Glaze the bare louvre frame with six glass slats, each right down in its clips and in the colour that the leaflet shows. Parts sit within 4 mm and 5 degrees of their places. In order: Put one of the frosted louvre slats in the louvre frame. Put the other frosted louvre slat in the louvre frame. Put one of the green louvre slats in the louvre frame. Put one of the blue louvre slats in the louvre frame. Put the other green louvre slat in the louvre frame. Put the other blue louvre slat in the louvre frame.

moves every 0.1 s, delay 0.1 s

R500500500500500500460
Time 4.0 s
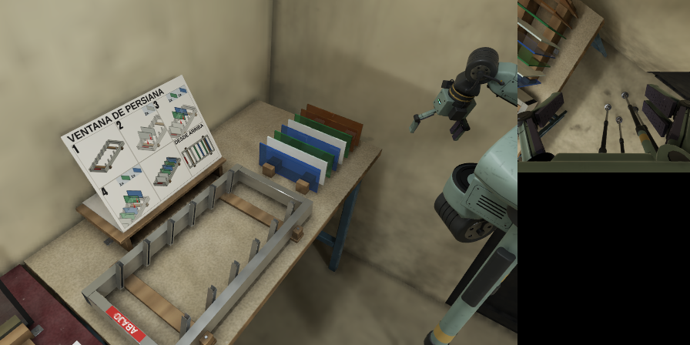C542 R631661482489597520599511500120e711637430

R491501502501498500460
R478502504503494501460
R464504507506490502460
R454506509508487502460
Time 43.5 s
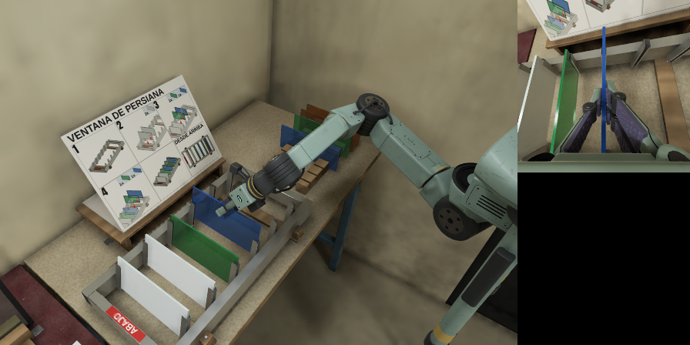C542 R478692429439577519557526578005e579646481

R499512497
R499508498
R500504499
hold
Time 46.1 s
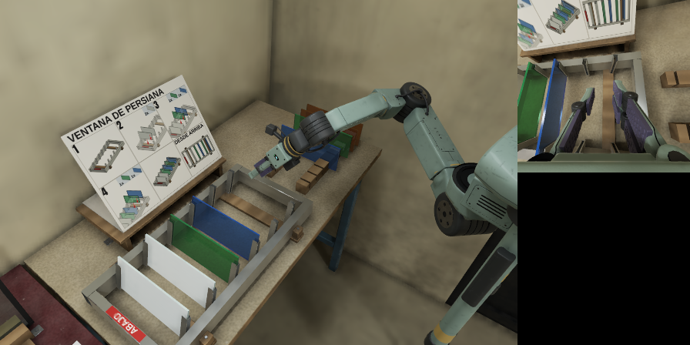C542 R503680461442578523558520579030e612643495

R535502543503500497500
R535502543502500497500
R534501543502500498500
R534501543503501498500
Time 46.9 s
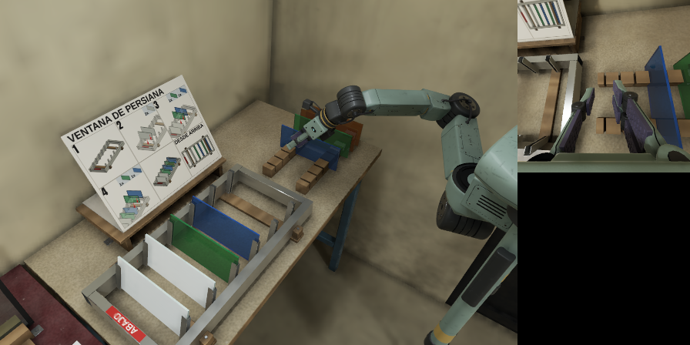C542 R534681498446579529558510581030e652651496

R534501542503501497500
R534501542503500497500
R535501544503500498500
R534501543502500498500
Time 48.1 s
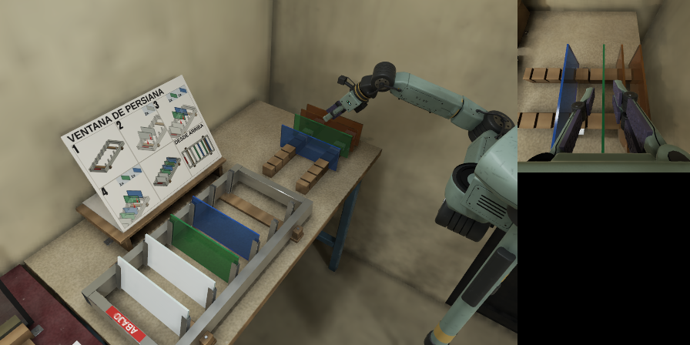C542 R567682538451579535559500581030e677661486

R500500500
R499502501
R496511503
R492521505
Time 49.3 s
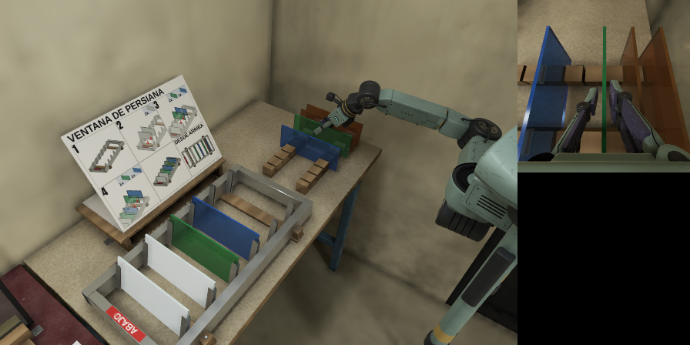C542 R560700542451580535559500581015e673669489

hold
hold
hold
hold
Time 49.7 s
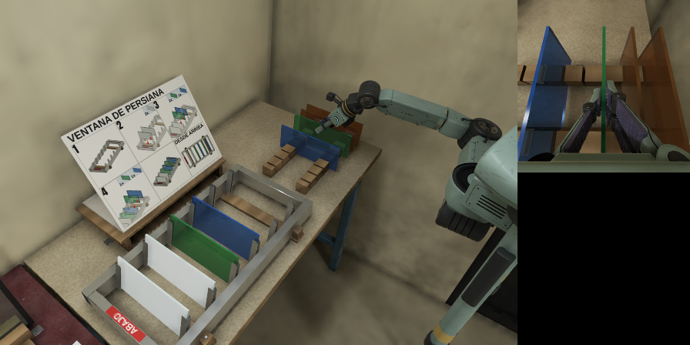C542 R560700542451580535559500581005e673669489

R500487500
R500473500
R500459500
R499452498
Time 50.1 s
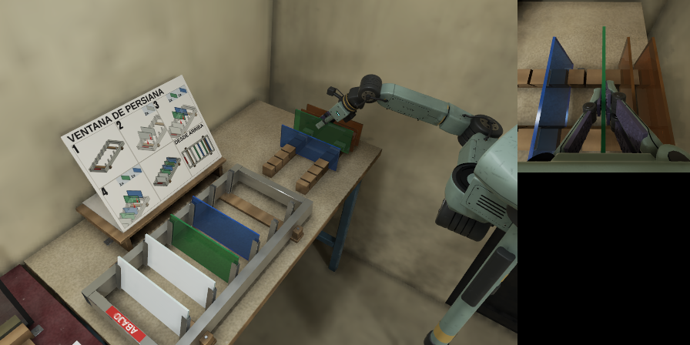C542 R560693542451580535559501581005e673666489

R496448495
R492449489
R483464476499500501500
R473480463497500502500e485489505
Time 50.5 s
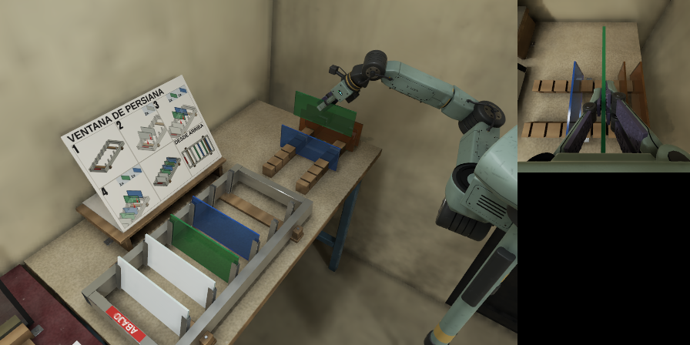C542 R558672539451580535559501581005e669655490

R468492457497500503500
R467497455497500503500
R467500454497500502500
R467500455497500502500
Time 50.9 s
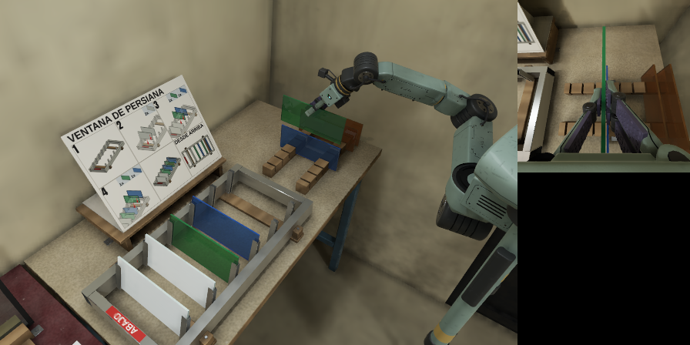C542 R544669520448579532559506580005e662650492

R468500456497499502500
R468499455496499503500
R468499456496500503500
R468499456497500502500
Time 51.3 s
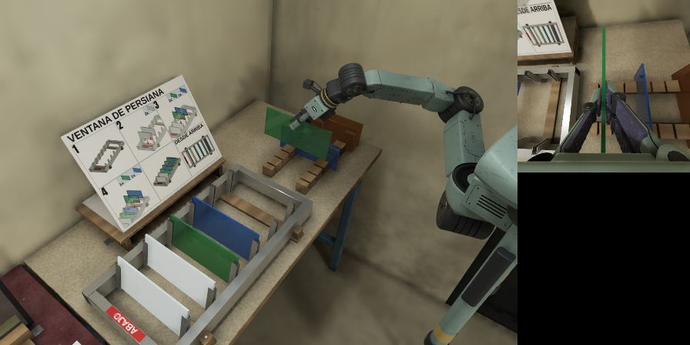C542 R530669501445579528559512580005e651646494

R468499455497499502500
R468499454497499503500
R469499456497500503500
R468499455497500503500
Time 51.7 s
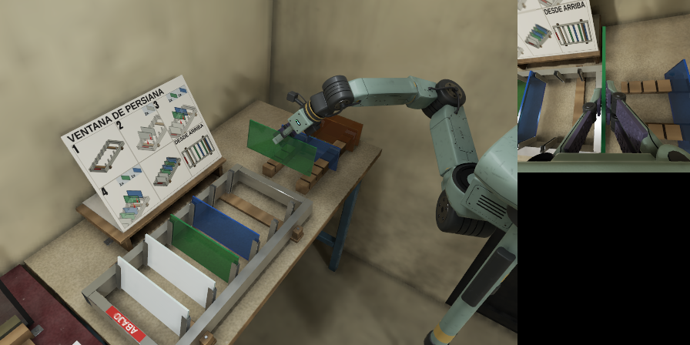C542 R516669482443578524558518580005e637641495

R468499455497500502500
R467499455497500502500
R467501455497499503500e456498493
R470504458497499503500e455514496
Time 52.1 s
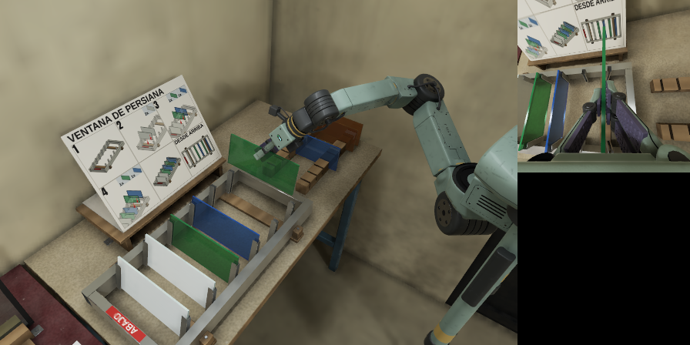C542 R502669463441578521558523578005e619635493

R478511469497500502500e464519498
R487517481
R495512492
hold
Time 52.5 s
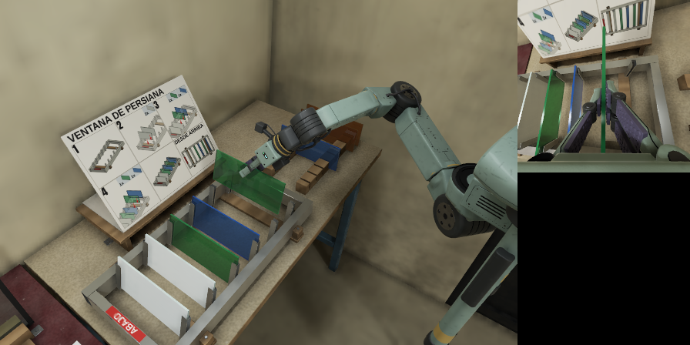C542 R493675451439577519557526578005e604641492

hold
hold
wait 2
R499506499
R498513498
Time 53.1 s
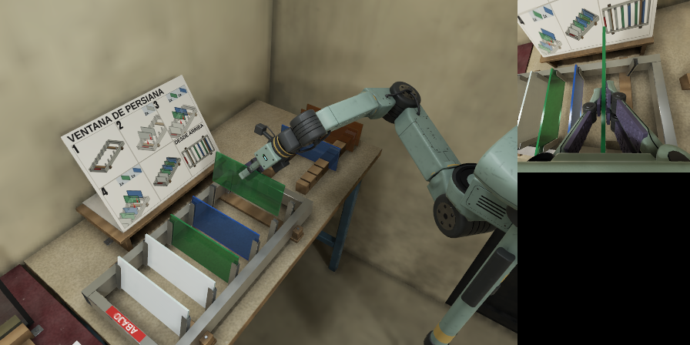C542 R493675451439577519557526578005e603641492

R498515496
R498514496
R498518496
R497522495
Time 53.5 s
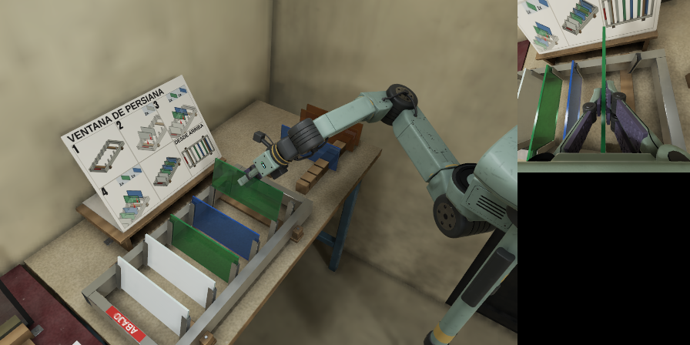C542 R492681449439577519557526578005e602643492

R496527493
R496528493
R496524495
R497518496
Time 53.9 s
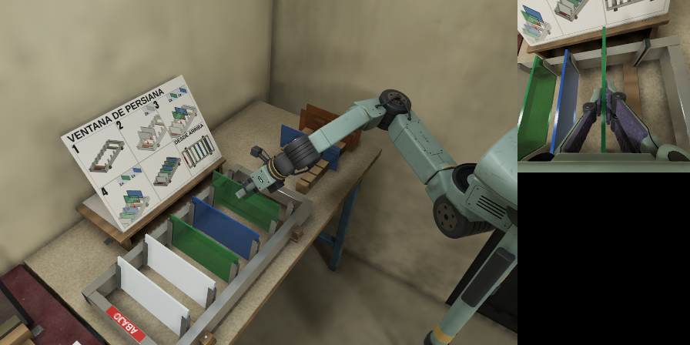C542 R491693447439577519557526578005e598648492

R499512497
R499508498
R500505499
R500502499
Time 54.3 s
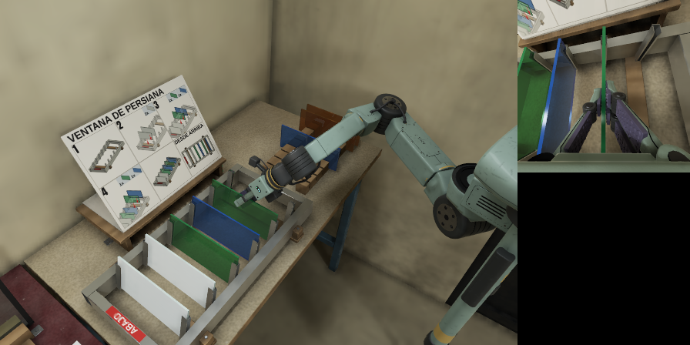C542 R489699446439577519557526578005e596651492

hold
hold
R500501499500500500524
R500501500
R500500500
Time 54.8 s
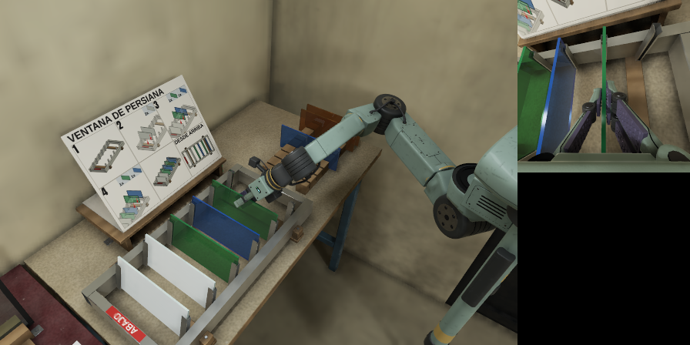C542 R489699446439577519557526578008e596651492

hold
hold
hold
hold
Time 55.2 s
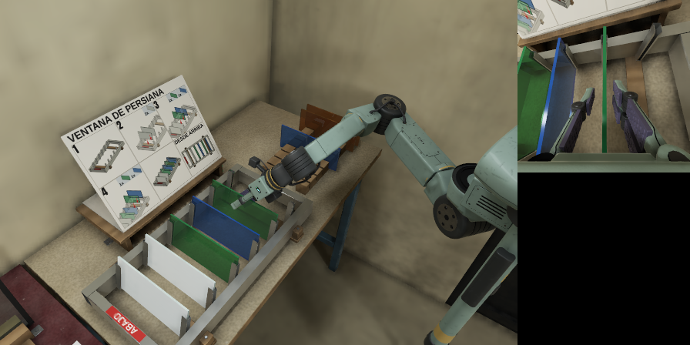C542 R489699446439577519557526578030e596651492

hold
R503486503
R505471507
R510460513
R515458519501500499500
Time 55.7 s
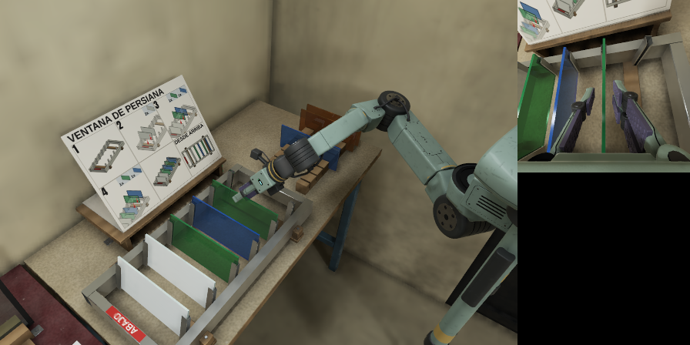C542 R491691448439577519557526578030e599649492

R524470530502500498500
R531487538503500497500
R535498542503500497500
R536501541503500497500
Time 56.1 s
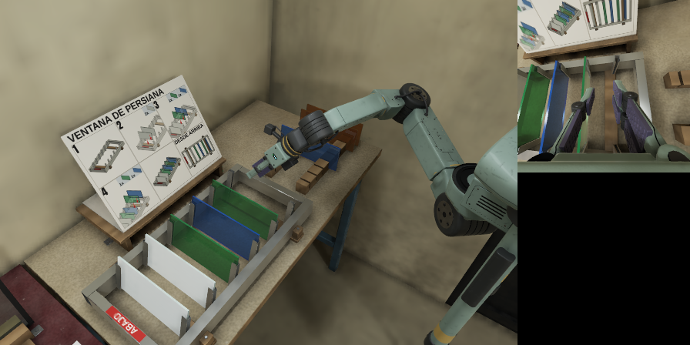C542 R502680461441578521558522579030e612644495

R537502542504500497500
R536501543504500497500
R536501543504500496500
R536502542503500496500
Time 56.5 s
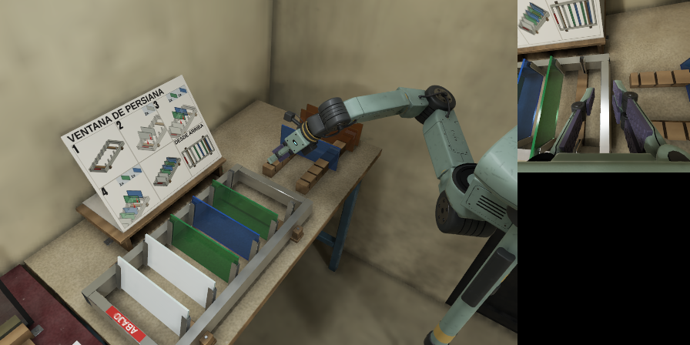C542 R518681479444579525558516580030e633647497

R537502543503500497500
R537501543504500497500
R536501542504501496500
R536501541504501496500
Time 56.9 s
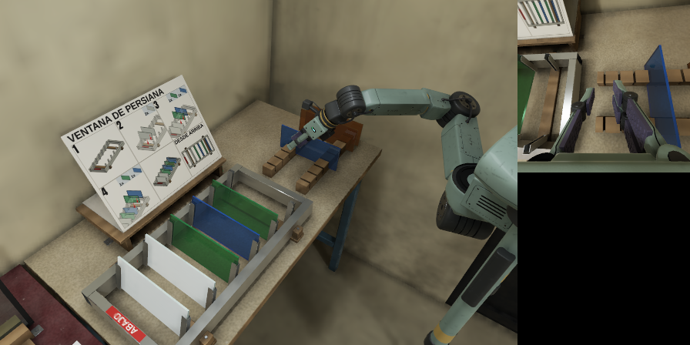C542 R534681497447580529558509581030e651650495

R535501541503500497500
R534501540503500497500
R529502535503501497500
R522501525503500498500
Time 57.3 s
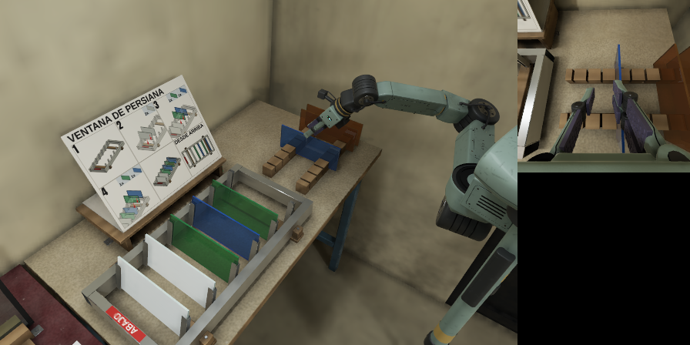C542 R549682515451581533559502581030e665654491

R511500512
hold
R499500500500501499500
hold
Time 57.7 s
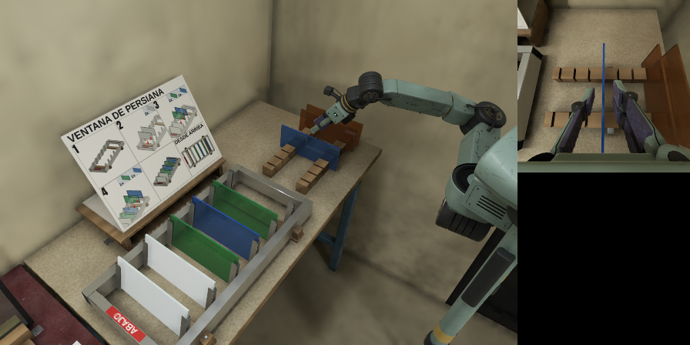C542 R553682519452581535559500581030e670655489

hold
R497511502
R493522505
R490530507
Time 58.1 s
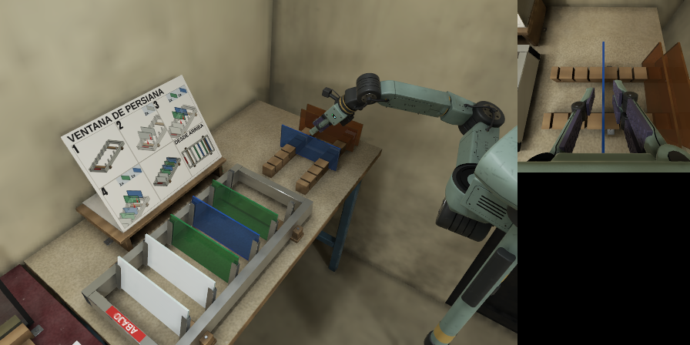C542 R552685520453581535559500581030e669655490

R489532508
R490528507
R492522505500500500470
R496513503
